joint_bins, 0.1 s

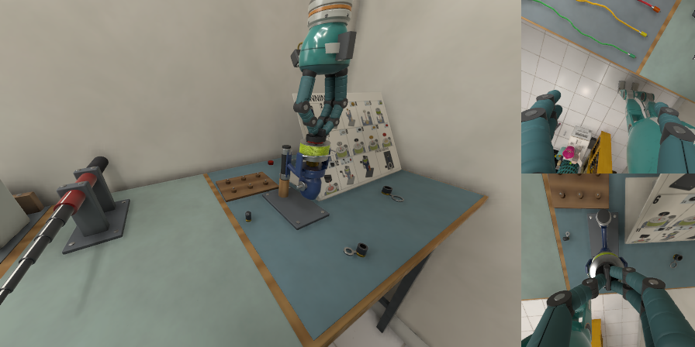R joints 92 103 -83 126 102 -83 148, 326 -380 212, -2 -5 -100, -28 -96 6, 2, tips 0 -10 145, 12 9 146, -12 9 147. L joints 58 98 -17 125 -62 108 -33, 289 342 337, 1 0 -100, 10 -100 0, 126, tips 0 75 145, 12 -74 147, -12 -74 147. Torso joints 487. Base. Head -46 26. Camera 171 -66 273, 63 -65 -43, -72 -70 0

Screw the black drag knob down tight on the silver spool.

128 128 128 128 128 128 128 0 128 116 135 128 138 134 128 139 134 128 128 128 128 128 128 128 255 128 128 128 128 128 128 128 128 128 128 128 128 128 128 128
